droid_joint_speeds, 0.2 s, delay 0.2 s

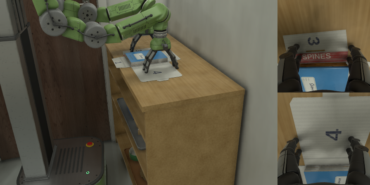R joints -14 11 41 54 129 136 -46, 551 -76 13, -1 0 -100, -99 -15 1, 126, tips 19 -75 146, 18 75 146, -18 75 146, -18 -75 146. L joints 0 -8 68 43 126 136 -50, 509 204 17, -7 4 -100, 100 3 -7, 126, tips 19 75 146, 18 -74 147, -18 -74 147, -18 77 145. Torso joints 648. Base. Camera 340 -1414 545, 7 90 -44, 99 -10 -5

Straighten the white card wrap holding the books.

[0.00, 0.00, 0.00, 0.00, 0.00, 0.00, 0.00, 0.06, -0.002, 0.002, 0.005, 0.000, 0.000, 0.000, 0.000, 0.000, 0.000, 0.000, 0.000, 0.000, 0.00, 0.00, 0.00, 0.00, 0.00, 0.00, 0.00, 0.00, 0.000, 0.000, 0.000, 0.000, 0.000, 0.000, 0.000, 0.000, 0.000, 0.000, -0.006, 0.002, 0.000, 0.000, 0.000, 0.00]
